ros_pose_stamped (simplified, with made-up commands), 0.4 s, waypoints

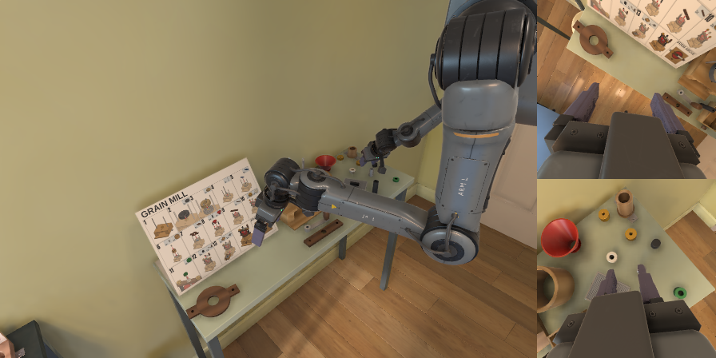R 366 -391 89, 41 -41 -81, -71 -70 0, 40. L 436 270 250, 32 2 -95, 6 -100 0, 94. Base. Camera 24 796 908, 48 -65 -59, -84 -53 -9
right_pose: {position: {x: 0.3656, y: -0.3905, z: 0.0894}, orientation: {x: 0.877, y: -0.368, z: 0.284, w: 0.117}}
right_gripper: {position: 0.0396}
left_pose: {position: {x: 0.4357, y: 0.2699, z: 0.2497}, orientation: {x: -0.986, y: -0.031, z: -0.161, w: 0.003}}
left_gripper: {position: 0.0937}
base: {forward: 0.0000, left: 0.0000, turn_left: 0.000}

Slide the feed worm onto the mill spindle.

right_pose: {position: {x: 0.3504, y: -0.4183, z: 0.0721}, orientation: {x: 0.869, y: -0.386, z: 0.282, w: 0.127}}
left_pose: {position: {x: 0.4355, y: 0.2702, z: 0.2497}, orientation: {x: -0.986, y: -0.032, z: -0.161, w: 0.003}}
base: {forward: 0.0000, left: -0.0001, turn_left: 0.000}
